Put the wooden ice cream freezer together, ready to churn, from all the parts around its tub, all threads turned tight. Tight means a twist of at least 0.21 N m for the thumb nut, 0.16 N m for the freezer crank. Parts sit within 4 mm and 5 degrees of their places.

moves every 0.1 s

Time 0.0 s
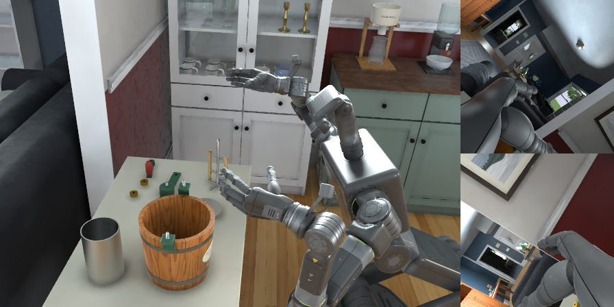C530 R517643623416488447447499585096t515488623i521606624m504606625r487607622l472604602e591695685 L520641465466484593593511535096t515512623i521394624m504394625r487393622l472396602e562730441

R501499500 L501499500
R502497500 L502497500
R503492500e503493500 L503492500e507495496
R504487500500500501500e504488500 L504486500500500501500e512489495
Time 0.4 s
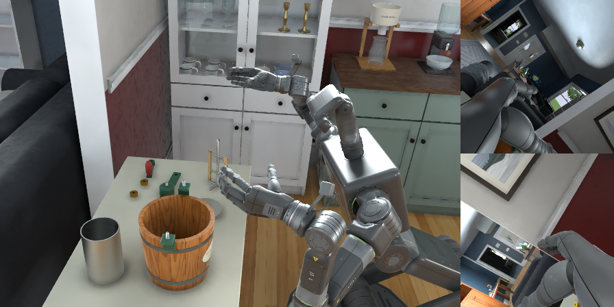C530 R518641623416488447447499585096t515488623i521606624m504606625r487607622l472604602e592694685 L520639465466484593593511535096t515512623i521394624m504394625r487393622l472396602e563729440

R505481500e507482500 L505481499e515484496
R504480500e512474501 L504479500e516481498
R502475500e522462502 L502475500e516476499
R502472500500500501500e535446501 L502472500500500501500e515473499
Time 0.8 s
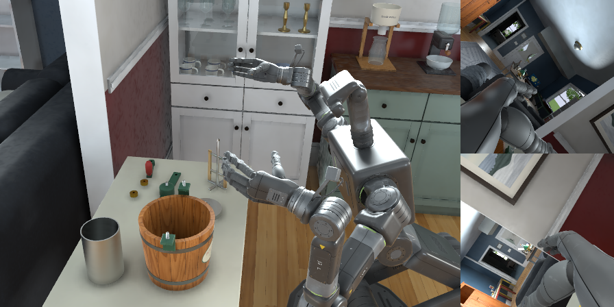C530 R519631623416487447447498585096t515488623i521606624m504606625r487607622l472604602e598683686 L521629465467484593593512535096t515512623i521394624m504394625r487393622l472396602e569720439

R502471500e538441500 L501472499e513472499
R501475500e527450499 L501476500e512475500
R501478500e517459499 L500478500e511476502
R500479501e514462499 L500479500e511477502
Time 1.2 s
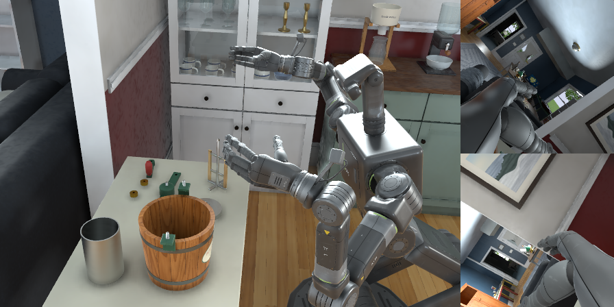C530 R519621623416487447447498585096t515488623i521606624m504606625r487607622l472604602e610662686 L521619465467483593593512535096t515512623i521394624m504394625r487393622l472396602e574709439

R501477501e513461498 L501477500e510475502
R501476500e511461498 L501477500e510475501
R501477499e510463498 L500478499e510476502
R501478499e509464498 L501478499e509475501
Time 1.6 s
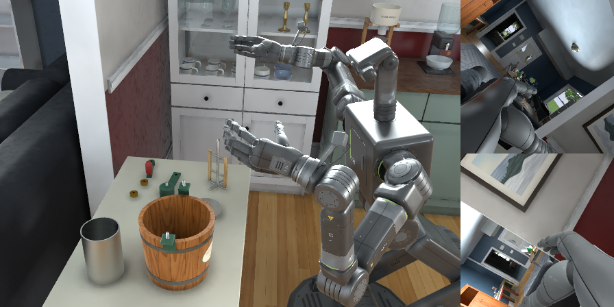C530 R519612623416487447447498585096t515488623i521606624m504606625r487607622l472604602e615646686 L521610465467483593593512535096t515512623i521394624m504394625r487393622l472396602e578699440

R501479500e507467498 L500479500e508477502
R500479500e506468499 L500479500e508477502
R500478500e506467498 L500478500e508476501
R500478500e505468498 L500478500e508476501
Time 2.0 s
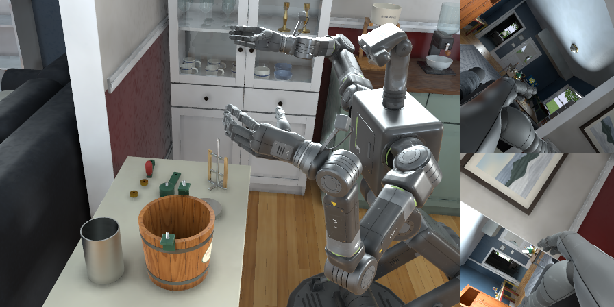C530 R519603623416487447447498585096t515488623i521606624m504606625r487607622l472604602e618633685 L521601465467483593593512535096t515512623i521394624m504394625r487393622l472396602e582689441

R500478500e505468498 L500478500e507476501
R500478500500500499500e504468498 L499478500500500499500e507475501
R500477500e504468498 L500478500e507475501
R499476500e503468498 L500477499e507475500
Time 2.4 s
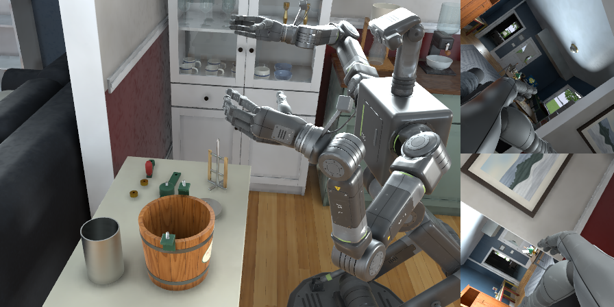C530 R519594623416487447447499585096t515488623i521606624m504606625r487607622l472604602e620620684 L521593465467484593593512535096t515512623i521394624m504394625r487393622l472396602e584679441

R499477500e502470498 L499478500e506476500
R499480500e502473499 L499479500e506477500
R499479500e502473499 L499479500e505477500
R500479499e501474499 L499479499e505477500
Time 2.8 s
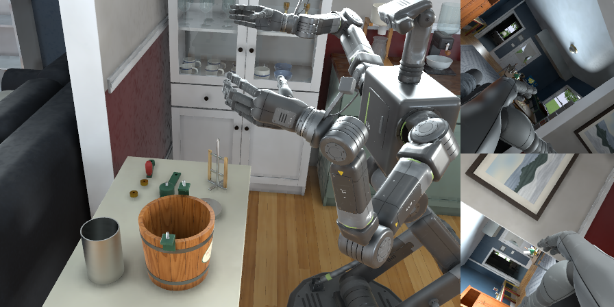C530 R518586623416487447447499585096t515488623i521606624m504606625r487607622l472604602e621608684 L521584465467484593593512535096t515512623i521394624m504394625r487393622l472396602e587670441

R500479499e501474499 L499479499e505477499
R499480499e500475499 L499479500e505477499
R499481500e500477500 L499481500500500499500e506479499
R499484500500500499500e499481501 L499485500e507482500
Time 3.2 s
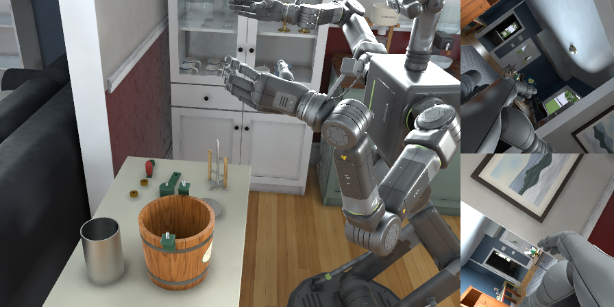C530 R518578623416488447447499585096t515488623i521606624m504606625r487607622l472604602e621598684 L520576465467484593593511535096t515512623i521394624m504394625r487393622l472396602e589660441

R499489500e498487501 L499490500e507487499
Le505494498
hold
hold
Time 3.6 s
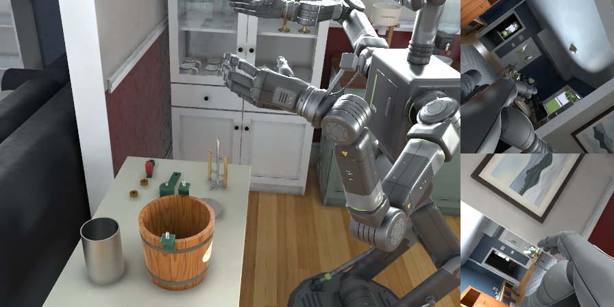C530 R518577623416488447447499585096t515488623i521606624m504606625r487607622l472604602e620595684 L520575465467484593593511535096t515512623i521394624m504394625r487393622l472396602e591657441

hold
hold
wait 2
Rr500498500
Ri501500500m501500500r500475500l501490505
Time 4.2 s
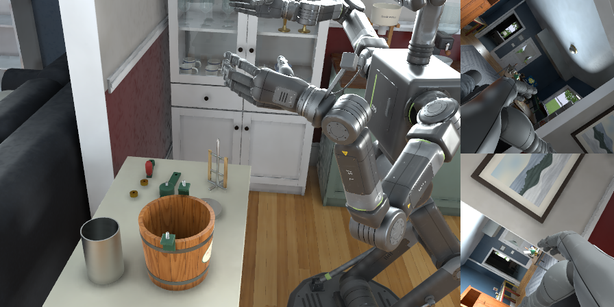C530 R518576623416488447447499585096t515488623i521606624m504606625r487604622l472604602e620595684 L520575465467484593593511535096t515512623i521394624m504394625r487393622l472396602e591657441

Ri502500500m502500500r501445484l504460505
Ri502500500r502442458l507438483
Rr502464448l506450456
Rr501489468l503478457
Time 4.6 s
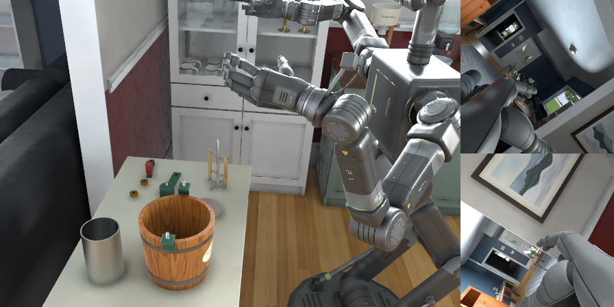C530 R518576623416488447447499585096t515488623i523605624m506606625r489540575l479538575e620595684 L520575465467484593593511535096t515512623i521394624m504394625r487393622l472396602e591657441

Rl500499478
Rr501500498l500501494
Rr501500498l501500498 B500501500
Rr500500498l501500498 B503507500
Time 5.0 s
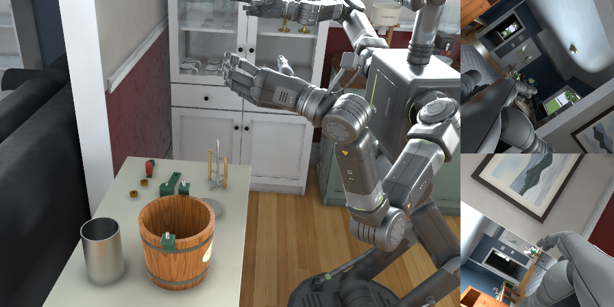C530 R518576623416488447447499585096t515488623i523606624m506606625r490540569l479538562e620595684 L520574465467484593593511535096t515512623i521394624m504394625r487393622l472396602e591657440

Rr500501497l500501497 B509517500
Rr500501497l500500498 B515528500
Rr500500498l500500499 B520538500
B524546500
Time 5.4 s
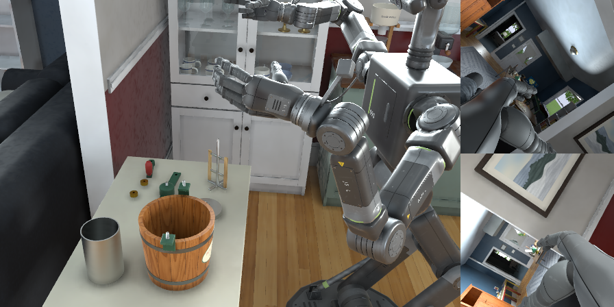C530 R512576609416488447447499585096t515488623i523606624m506606625r490540566l479539560e615593672 L514574451467484593593511535096t515512623i521394624m504394625r487393622l472396602e586657429

B526552499
B528555499
B529556500
B528554500
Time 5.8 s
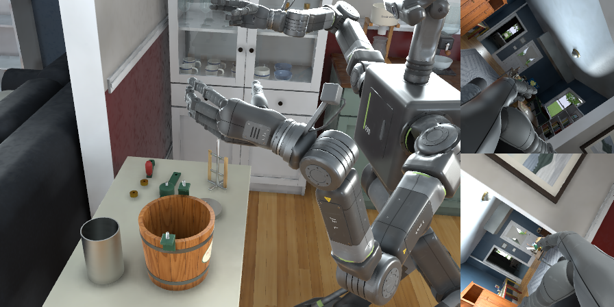C530 R502576583416488447447499585096t515488623i523606624m506606625r490540566l479539560e606595647 L504575425467484593593511535096t515512623i521394624m504394625r487393622l472396602e576657404

B526551499
R501499502 B524546499
B520539500
B514529500
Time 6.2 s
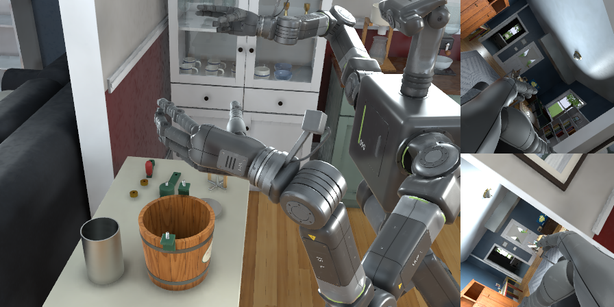C530 R493576562416489447447499585096t515488623i523606624m506606625r490540566l479539560e597595626 L495575405467484593593510535096t515512623i521394624m504394625r487393622l472396602e567657383

B509518500
hold
hold
hold
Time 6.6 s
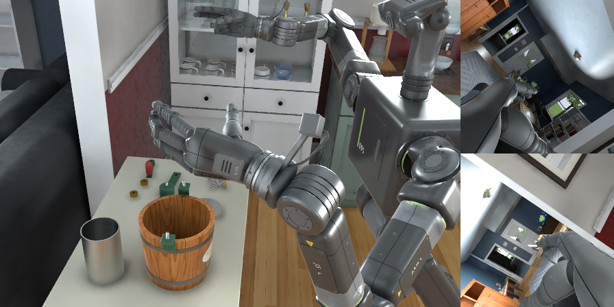C530 R493576561416488447447499585096t515488623i523606624m506606625r490540566l479539560e595596622 L494574404467484593593511535096t515512623i521394624m504394625r487393622l472396602e565657378

hold
hold
hold
hold
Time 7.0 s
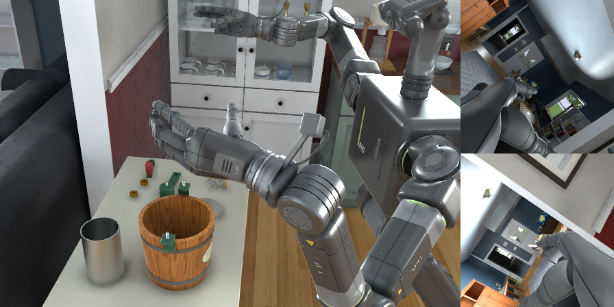C530 R493576561416488447447499585096t515488623i523606624m506606625r490540566l479539560e595595622 L494575403467484593593511535096t515512623i521394624m504394625r487393622l472396602e565657379

hold
hold
hold
R500500501
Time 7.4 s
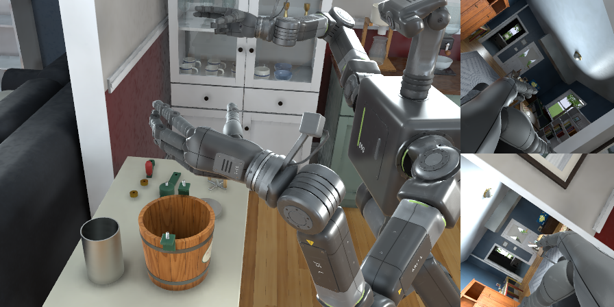C530 R493576561416488447447499585096t515488623i523606624m506606625r490540566l479539560e595595622 L494574403467484593593511535096t515512623i521394624m504394625r487393622l472396602e565657378

R499501501498500499500
R498504503496499497500
R496507505493498496500
R495509507491498495500
